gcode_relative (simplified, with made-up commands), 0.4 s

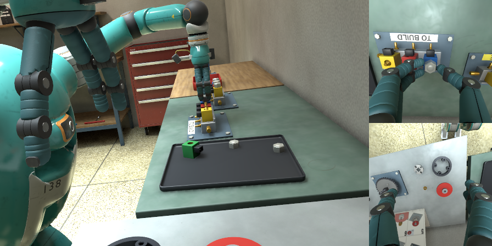R 408 -328 238, 0 0 -100, 0 100 0, 126, tips 0 -75 146, 12 74 147, -12 74 147. L 432 367 92, 0 0 -100, -13 99 0, 23, tips 0 21 145, 12 -20 146, -12 -19 147. Base. Camera 574 -616 317, -20 93 -30, 98 17 -13

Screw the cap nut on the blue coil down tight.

T2 G91 G1 X0.4 Y0.1 Z-1.7 A0.0 B-0.1 C-4.2 S14.7
T2 M100 (thumb) 0.0 -4.1 -0.9
T2 M100 (index) 0.0 3.4 -0.9
T2 M100 (middle) 0.0 3.4 -0.8
